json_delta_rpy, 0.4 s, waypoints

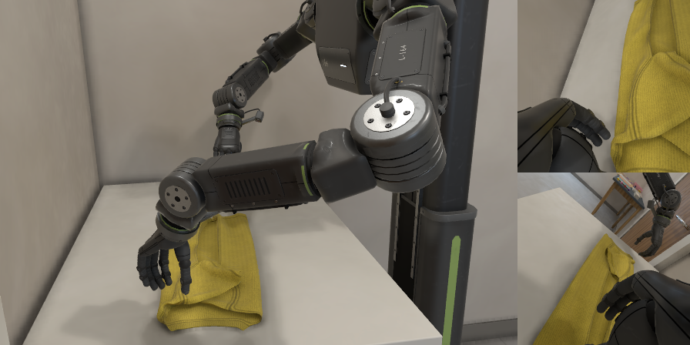R 319 -181 131, 0 0 -100, 19 98 0, 36, tips 13 15 105, 17 63 105, 3 64 105, -10 64 102, -23 66 92. L 468 229 72, -8 10 -99, -60 79 12, 39, tips 13 -13 105, 17 -65 105, 4 -65 105, -11 -65 102, -23 -67 92. Base. Camera 442 948 464, -16 -95 -28, -99 17 -2

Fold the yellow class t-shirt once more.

{"right": {"position": {"x": -7.5, "y": -0.6, "z": 1.9}, "rotation": {"roll": 0.0, "pitch": 0.1, "yaw": 5.6}, "grip": 0.44, "thumb": {"thumb_x": -0.2, "thumb_y": -0.1, "thumb_z": 0.0}, "index": {"index_x": 0.0, "index_y": 0.3, "index_z": 0.0}, "middle": {"middle_x": 0.0, "middle_y": -0.6, "middle_z": 0.0}, "ring": {"ring_x": -0.1, "ring_y": 0.5, "ring_z": 0.4}, "little": {"little_x": 0.1, "little_y": -0.1, "little_z": 0.0}}, "left": {"position": {"x": 1.4, "y": -0.4, "z": 15.3}, "rotation": {"roll": -1.5, "pitch": -1.4, "yaw": -2.5}, "thumb": {"thumb_x": -0.1, "thumb_y": -0.3, "thumb_z": 0.0}, "index": {"index_x": 0.0, "index_y": -0.5, "index_z": 0.0}, "middle": {"middle_x": 0.0, "middle_y": -1.0, "middle_z": 0.0}, "ring": {"ring_x": 0.0, "ring_y": -0.3, "ring_z": 0.0}, "little": {"little_x": 0.1, "little_y": 0.1, "little_z": 0.0}}, "base": {"forward": 0.1, "left": 0.1, "turn_left": 0.0}}
